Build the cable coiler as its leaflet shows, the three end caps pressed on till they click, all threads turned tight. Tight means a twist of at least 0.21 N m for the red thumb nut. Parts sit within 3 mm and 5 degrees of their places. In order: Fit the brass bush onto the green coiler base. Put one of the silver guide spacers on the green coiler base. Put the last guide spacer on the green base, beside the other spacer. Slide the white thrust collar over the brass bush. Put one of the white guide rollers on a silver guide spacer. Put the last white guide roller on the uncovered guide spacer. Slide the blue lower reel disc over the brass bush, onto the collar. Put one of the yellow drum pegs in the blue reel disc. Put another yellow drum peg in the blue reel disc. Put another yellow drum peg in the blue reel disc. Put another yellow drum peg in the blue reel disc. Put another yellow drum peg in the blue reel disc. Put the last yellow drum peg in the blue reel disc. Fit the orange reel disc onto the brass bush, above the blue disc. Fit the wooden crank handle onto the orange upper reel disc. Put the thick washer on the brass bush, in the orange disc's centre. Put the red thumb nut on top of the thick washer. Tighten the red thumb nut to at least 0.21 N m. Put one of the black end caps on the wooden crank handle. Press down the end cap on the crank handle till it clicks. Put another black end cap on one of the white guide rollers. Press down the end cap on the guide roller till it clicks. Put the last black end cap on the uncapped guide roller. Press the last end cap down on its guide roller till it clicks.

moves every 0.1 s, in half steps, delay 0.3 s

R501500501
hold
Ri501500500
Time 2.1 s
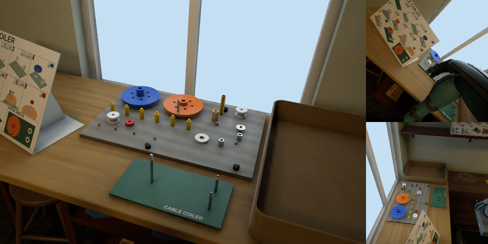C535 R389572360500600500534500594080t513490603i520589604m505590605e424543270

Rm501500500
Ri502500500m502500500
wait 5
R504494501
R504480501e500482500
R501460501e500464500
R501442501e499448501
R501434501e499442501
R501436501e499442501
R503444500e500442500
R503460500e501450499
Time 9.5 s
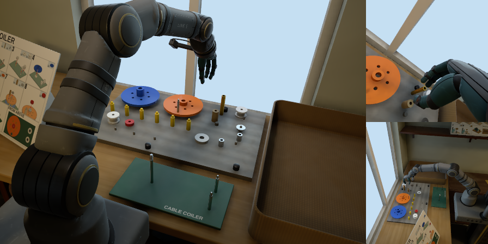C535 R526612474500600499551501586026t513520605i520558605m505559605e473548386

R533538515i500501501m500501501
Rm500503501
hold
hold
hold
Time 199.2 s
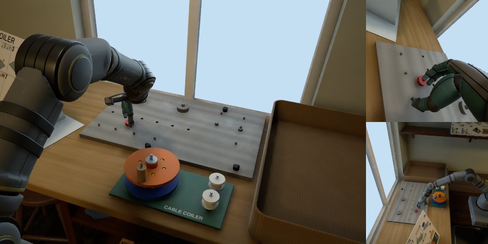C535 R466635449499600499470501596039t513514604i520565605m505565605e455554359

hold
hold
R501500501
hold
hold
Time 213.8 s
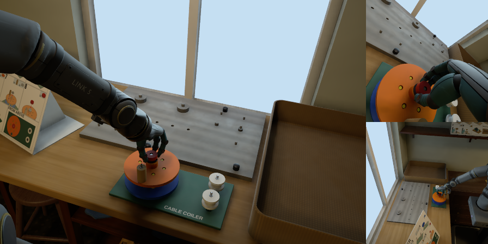C535 R486627397499600500568501573021t513522604i520556605m505557605e436528330

R504500498499596499500e366590574
R503500500499624499500
R501500499500640497500t499516496i499490498
R501500499500634497500
R501500499498616496500
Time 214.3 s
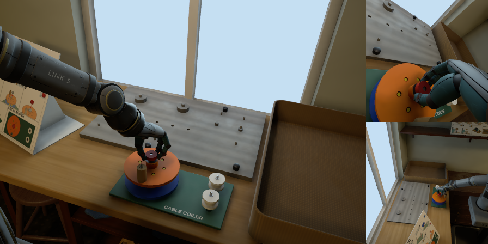C535 R487627397498600500593502538021t515522604i520556605m505556605e418535339

R501502496499584499500t501508498i499496499m500497499
R501502496497550500500t502500500i499501500m500500499
R501502496499508501500t502499500i499502500m500501500
R500502497499468501500t502499500i500502500m500502500
R501502499500424500500t501499499i500503499m500502500
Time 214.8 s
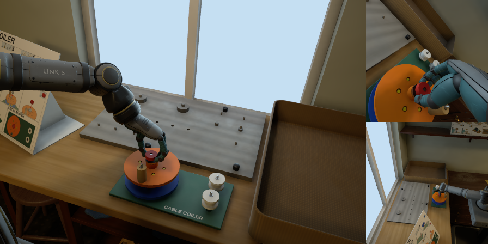C535 R487627398500600501593500462022t512521605i521555606m505557605e404558355

R501500499500390500500t500497499i500504499m500504500
R501500499501368501500t499495499i500506499m500504500
R501502499501356501500t499496500i500505500m500504500
R500502500500372500500t499499500
R499498501501402499500
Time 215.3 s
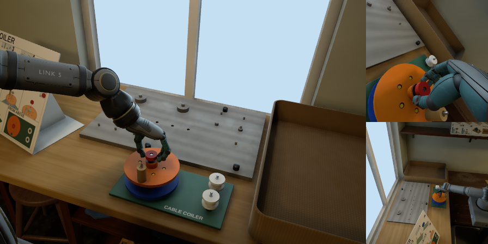C535 R487627397499600500600501496030t514517604i520559605m505560605e404553351

R500496503504432498500
R500496503503450500500
R501496501503458500500
R500498500501460501500
R500498500501460501500
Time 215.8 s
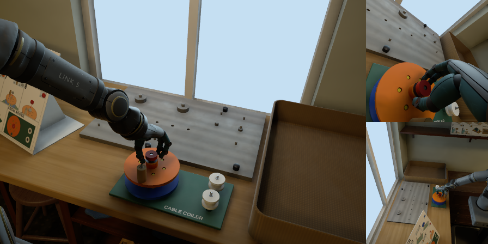C535 R487628397499600499578501563035t513515604i520563605m505563605e426531336

R501496501501460501500
R501494501501460501500e563494463
R501494501503462500500
R501494501503462500500
R501494501503462500500
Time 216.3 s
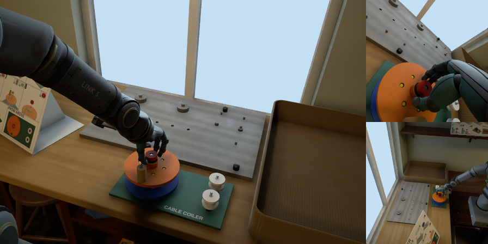C535 R487628397499600499557501582035t513515604i520563605m505563605e441527328

R501494501500462500500
R500496503500462500500
R500498503500462500500
R501498501501456501500
R501498501501428501500e545514499
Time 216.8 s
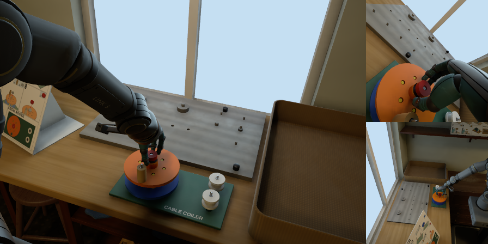C535 R487627397500600500535501594035t513515604i520563605m505563605e451527322

R501500501501396501500
R501498501503368500500
R504500498503360500500t500502500i500498500m500498500
R504500496501374501500t500505500i500495500m500496500
R506502494500398500500
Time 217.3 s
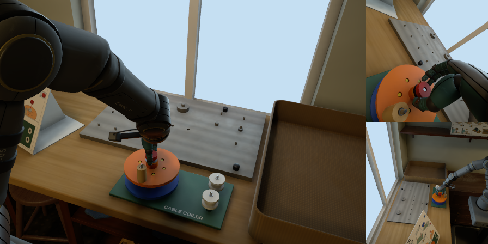C535 R486627397500600499500501600035t513515604i520563605m505563605e459529321

R504502496499434501500i500496500m501496500
Rt499503500i500496500m501496500
Ri499500500m500496500
Rt500503500i500501500m500501500
Rt500501500i500498500m500499500
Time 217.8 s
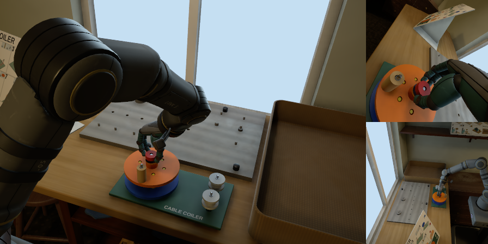C535 R487627397500600500427500568026t513520604i520559605m505559605e472537326

Rt501506499i500494499m500496499
R500500500500504500500t501512497i499491498m500492498
R500500500500526500500t501514496i499491498m500491497
R500500500500556500500t501515496i499490498
R500498500500592500500
R500498500499620499500t502509498i499494499m500495499
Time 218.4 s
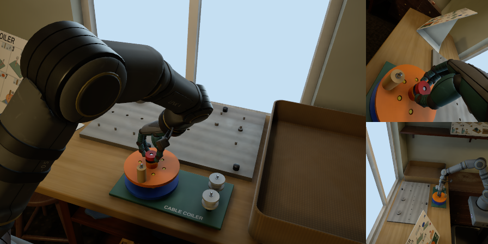C535 R487627397499600500425500567022t513522604i520558605m505557605e473538327

R500500500499638499500t502510498
R500500500499640499500t503512497i498494498m499495498
R501500499500616500500t503515496m499494498
R501500499500584500500t503516496i498493498
R501500499500558500500m500494498
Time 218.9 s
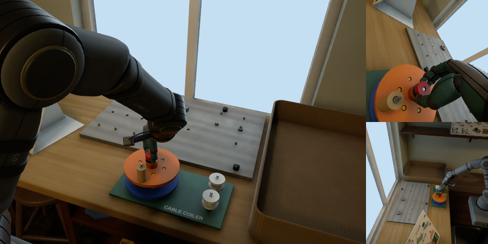C535 R487627398499600500483500599022t512521604i521556605m506556605e463531322

R500500500500544500500
R500500500500540500500t503510498i499494499m500496499
R500502500499538499500t503511497m500495498
R500502500499538499500
R500502500499538499500t502513497i499492498m500494498
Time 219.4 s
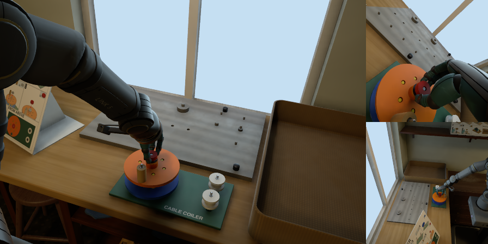C535 R487627397499600500535501594021t512522604i520557605m505556605e452527322

R500502500500540500500t502514496
R500502500500542500500t502515496i499491498m500493498
R503502500500542500500e427512538
R503500500499544499500e423516540
R503500500499544499500
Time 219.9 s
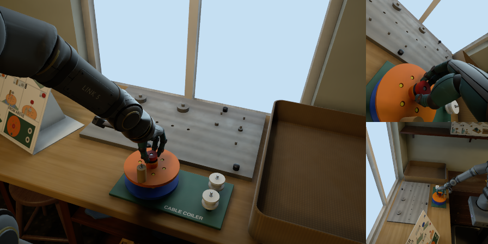C535 R487627397499600500558501581021t512523604i520557606m505557605e442527327

R501500501499544499500
R503502500499554499500
R503502500499582499500
R503500500497612497500
R501500501497634497500e375638593
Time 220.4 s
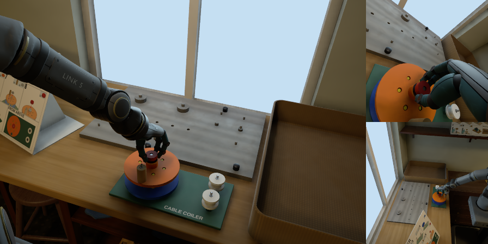C535 R487627397499600500577501564021t512522604i521557606m505556605e429530334

R500500503498638496500
R500500500500622497500
R500502500499596499500t502510498i499495499m500497499
R501502499499564499500t501502500i500499500m500499500
R501502499497528500500t501499500i500501500m500500499
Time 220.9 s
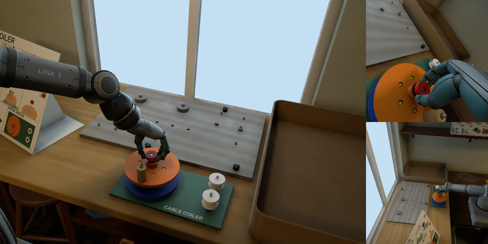C535 R487627397499600500600501490021t511522604i521556606m505555605e406549348

R501502499499484501500t501499500i500502500m500501500
R503502500499442501500t501498500i500502500m500502500
R503502500499404501500t501498500i500503500m500502500
R503502500500376500500t501494500i500506500m500506500
R501502499501360501500t501496500i499505500
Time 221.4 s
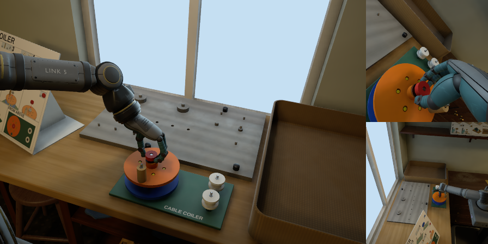C535 R487627397500600500593500464025t511520605i521558606m505557605e405558355

R500502497501364501500
R499500499503390500500
R499496501504422498500i500500499
R500496503504444498500
R500496503501456499500
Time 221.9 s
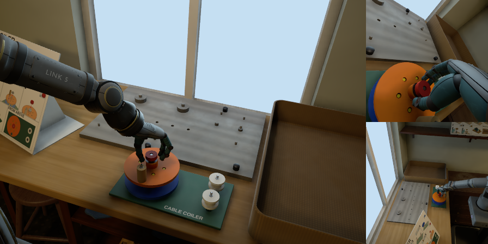C535 R487628397498600499590502543036t513515605i520564606m505563605e415538342

R501498501500460500500t500501500
R500498500501460501500
R501498499501460501500
R503496500501462501500
R501494501501462501500e560494466
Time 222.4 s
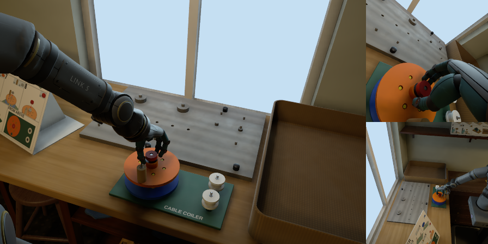C535 R487628397500600499568501573035t513515605i520564605m505563605e433529332

R500494503501462501500
R500494503503462500500
R501494501503462500500
R501496501503462500500
R501496501500462500500
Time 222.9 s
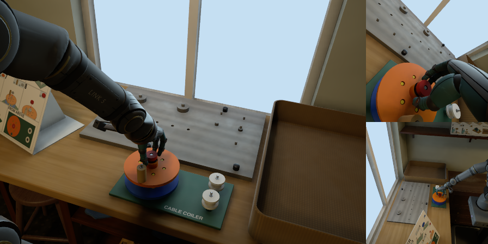C535 R487628397499600499547501588035t513516605i520564605m505563605e447527325

R501498501500462500500
R503498503500444500500e537510494
R501498501501412501500
R501498501501382501500
R501498501501362501500
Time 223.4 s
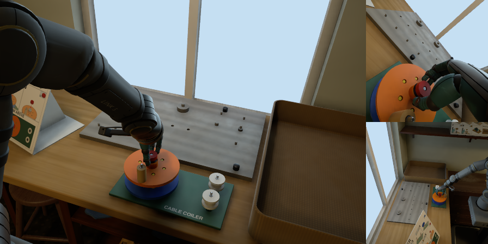C535 R487627397500600499523501597035t513516605i520564605m505563605e455528320

R504500498501366501500t500505500i500496500m500495500
R504502496501386501500
R506502494500418500500t500505500i500496500m500495500
R504502496500452500500t500505500i500496500m500495500
Rt500505500i500496500m500495500
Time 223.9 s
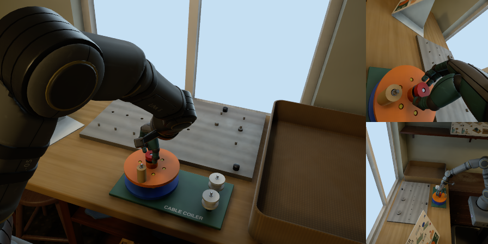C535 R486627398500600500448500585031t513518605i520562605m505561605e468534322

Rt500499500m501500500
Rt500505499i500499500m500497499
Rt500512496i499496499m500494497
Rt501517494i499493498m500491496
R500500500500514500500t501515495
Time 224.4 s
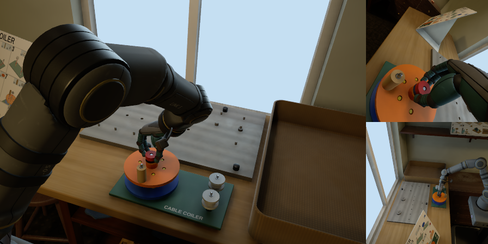C535 R487627397500600500426500567025t513521605i520558605m505558606e474539325

R499498501500540500500t500515496i499493498m500490497
R499498501500574500500
R499498501500606500500
R500498503500630500500
R501500501497642500500
R503500500497630500500t502517495i499495499m499492497
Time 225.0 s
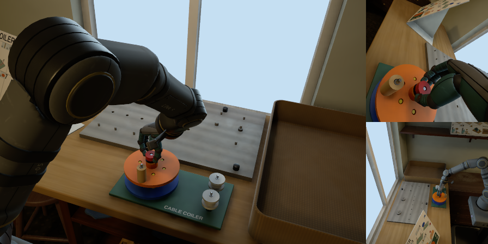C535 R487627397500600500443500582022t513522604i520557605m506557605e472536324

R501500499500598500500
R501500499501568499500
R501500499501550499500
R501500501500542500500
R501500501500538500500
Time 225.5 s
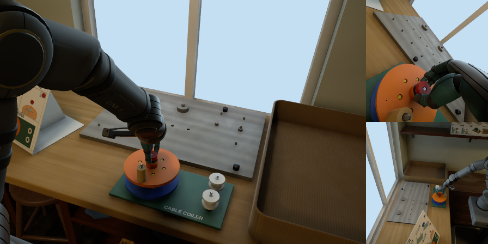C535 R487627397499600499521501598021t513522604i520556605m505557605e457528321

R501500501500538500500
R503502500499538499500
R503502500499538499500
R503502500500540500500
R503500500500542500500e429510537
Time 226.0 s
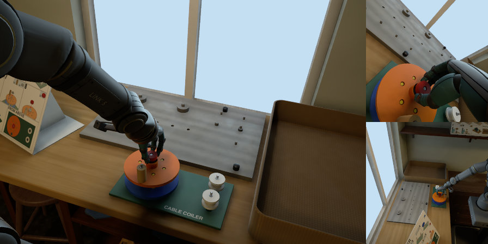C535 R487627397499600500548500588021t514523604i520557605m505557605e448527324

R503500500499544499500
R503500500499544499500e422520538
R503500500499546499500
R503500500499548499500
R503500500499570499500
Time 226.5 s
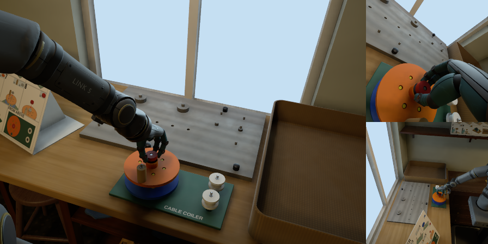C535 R487627397499600500569501572021t514523604i520557605m505557605e436528330

R503500500499600499500e369592576
R503500500499626499500
R503500500500640497500t499516495
R501500499498630496500
R501500499498610496500t499514496i499495499m500494498
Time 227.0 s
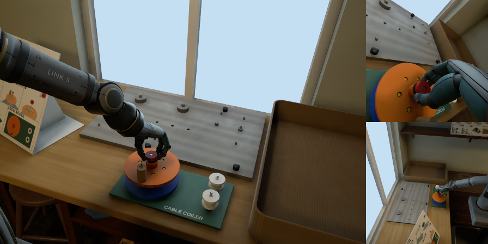C535 R487627397498600500594502534021t515522604i520557605m505556605e417536340

R501502499499576499500t500506499i500498500m500497499
Rt501500500i500501500m500500499
R503502497499500501500t502499500i500501500m500501500
R503502497499460501500t502498500i500502500m500501500
R501500499499418501500t501498500i500503500m500502500
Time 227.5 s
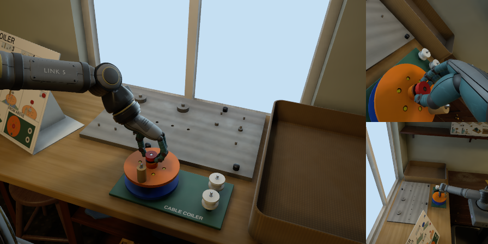C535 R487627398500600500592500461023t513522605i520557605m505557605e405557355

R501500499501386501500t500496500i500505500m500505500
R501502499501364501500t499495500
R500504497501356501500t498496500
R501502499501378499500t499499500
R499498501503410497500
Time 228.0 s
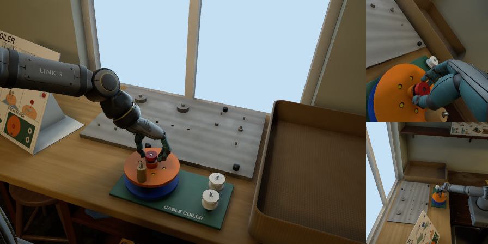C535 R487627398499600500600501499031t514517605i520561605m505561605e406551350

R500494503504438498500
R499496501503452500500
R501496501501458501500
R501498501501460501500
R501498501501462501500
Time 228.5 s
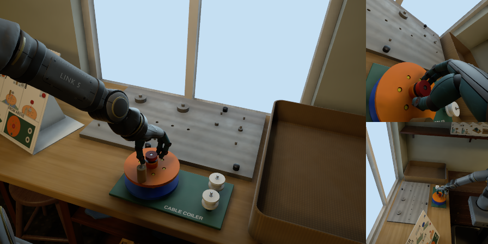C535 R487628397500600500577501564035t513515605i520563605m505563605e426531335

R501496501501462501500
R501494501501462501500
R501494501500464500500e554498466
R501494501501464499500
R500496503503464500500e543502475
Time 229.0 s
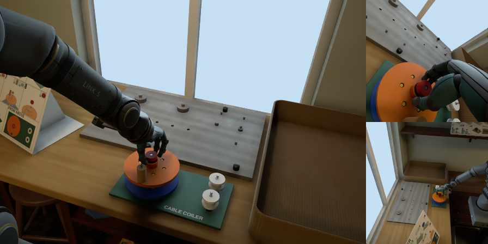C535 R487628397499600499558501582035t513515605i520563605m505563605e441527328

R500496503501464501500
R500496503501462501500
R500498503501462501500
R501498501501460501500
R501498501501436501500
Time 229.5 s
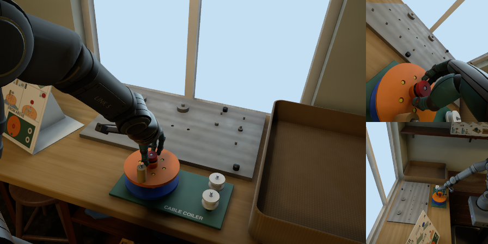C535 R487627397500600499537501593035t513515605i520563605m505563605e451527322

R501498501500404500500e573526490
R503498500503374500500
R504498498503360500500t499503500i500499500m500498500
R504500496503372500500t499506500i500496500m500495500
R504502496500392500500
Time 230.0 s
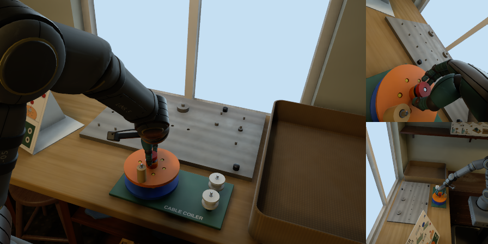C535 R486627397499600499504501600035t513515605i520563605m505563605e460529320

R504502496500428500500t500503500i500495500m500495500
Rt500499500i500496500m500495500
Ri500496500m500497500
Rt500505499i500498500m500498499
Rt501513497i499496499m500496498
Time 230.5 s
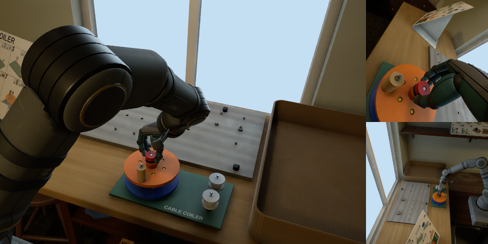C535 R487627397500600501429500570025t513520605i520558605m505558605e475538323

Rt502518495i499493498m500493497
Ri499492498
R499500499499522501500i499491498m500491497
R499500499499548501500
R497500500499586501500
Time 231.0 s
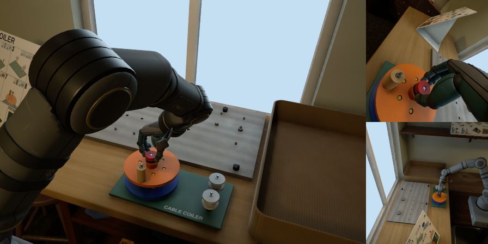C535 R487627397500600501426499567022t513523604i520558605m505557605e476540324

R499500501499614499500
R499500501499636499500
R500500500499644499500
R500500497500622500500
R500500497500590500500
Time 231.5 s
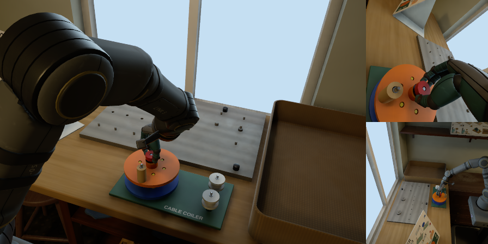C535 R487627398499600500462500592021t512522604i520556605m505555605e471535321

R501500499500562500500t504517495i499494498m500494497
R500500500500548500500
R500500500500542500500
R500502500500538500500
R500500500499538499500
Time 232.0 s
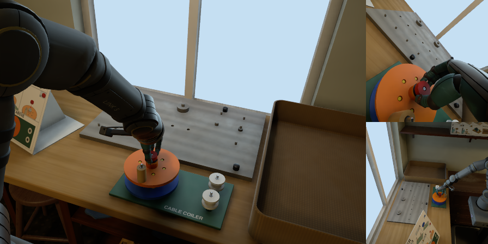C535 R487627397499600499529501596021t512522604i520556605m505556605e455528321

R500502500499538499500
R500502500499540499500
R500502500500542500500
R500500500501542499500e427510535
R501500501501544499500
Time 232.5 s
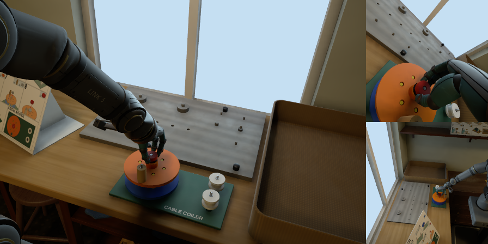C535 R487627397499600499552501585021t512523604i520557605m505556604e446527325

R501500501500544497500
R501498501499544499500e426524537
R501498501499546499500
R501500501499570499500
R501500501499600499500
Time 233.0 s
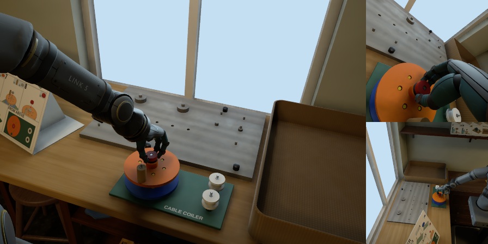C535 R487627397499600500572501569021t512523604i520557605m505556604e432529332

R501498501500628497500e372616588
R500498503500640497500
R501500501501630496500
R501500501500608497500t502514497m499495499
R501500501500576497500t501506499i499497500m500498500
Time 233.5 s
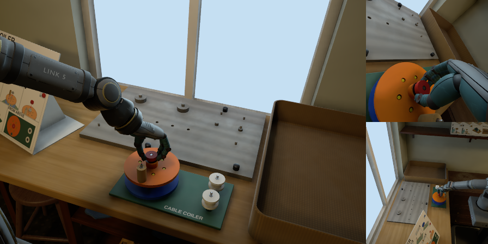C535 R487627397498600499599502516021t513522604i521557605m505555604e413540343

Rt501500500i500501500m501500500
R503502500499500499500t501499500i500501500m501501500
R503502500500460500500t501499500i500502500m500502500
R503500500500418500500t501498500i500503500m500502500
R503500500501388501500t501496500i500505500m500504500
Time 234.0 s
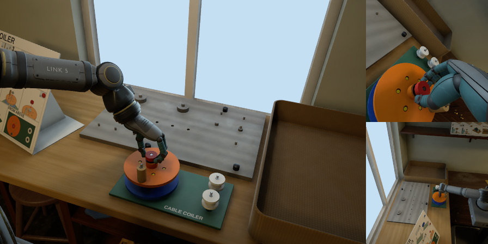C535 R487627397500600500591500458024t512521604i520557605m506557605e406556355

R501500499501366501500i500503500m500504499
R500502497499360501500
R499500499500380500500i500501500m500501500
R499498501501410499500m500501501
R500496503504436498500
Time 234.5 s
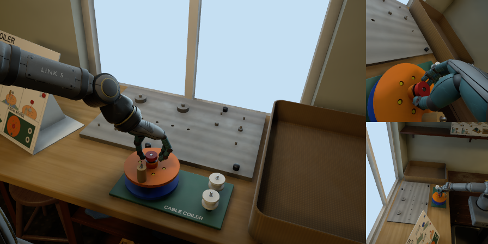C535 R487627397499600500598501518032t513517604i520562605m506561604e409545347

R500496503503452500500
R501498501501458501500m500501500
R501498501501460501500
R501498499501460501500
R501496501501460501500
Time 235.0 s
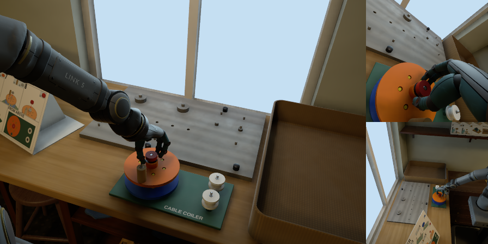C535 R487628397500600499574501567034t513516604i520563605m506563605e430530334

R501494501501462501500
R501494501503464500500e557498466
R501496501503464500500
R501496501503464500500
R501496501500464500500
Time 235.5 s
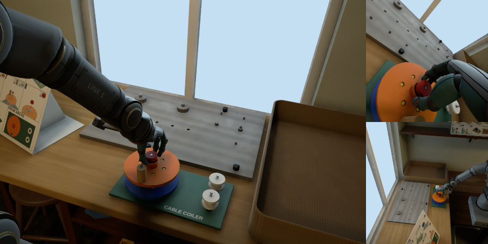C535 R487628397499600499553501585034t513516604i520563605m506563605e444527327

R500496503501464501500
R500496503501464501500
R501498501501458501500e541510484
R501498501501430501500
R501498501501398501500
